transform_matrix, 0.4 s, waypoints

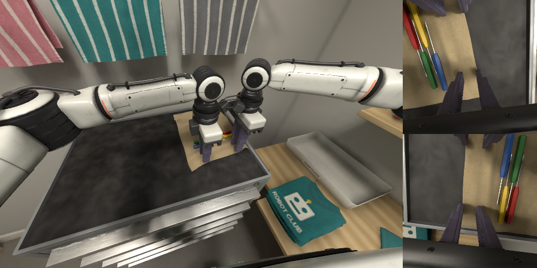R 456 -188 986, -1 0 -100, 99 14 -1, 25. L 428 -62 985, 0 1 -100, -99 -14 0, 25. Base. Head -8 45. Camera 150 -11 1373, 70 -10 -71, -14 -99 0
right matrix: -0.144 0.990 -0.006 0.456 0.990 0.144 -0.001 -0.188 0.000 -0.006 -1.000 0.986; gripper: 0.025
left matrix: 0.139 -0.990 0.002 0.428 -0.990 -0.139 0.007 -0.062 -0.006 -0.003 -1.000 0.985; gripper: 0.025
base: 0.000 0.000 0.000
head: -0.139 0.787

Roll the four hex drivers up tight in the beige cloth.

right matrix: -0.145 0.989 0.002 0.457 0.989 0.145 -0.003 -0.188 -0.003 0.002 -1.000 0.973
left matrix: 0.148 -0.989 0.000 0.429 -0.989 -0.148 -0.002 -0.063 0.002 0.000 -1.000 0.973
head: -0.139 0.784
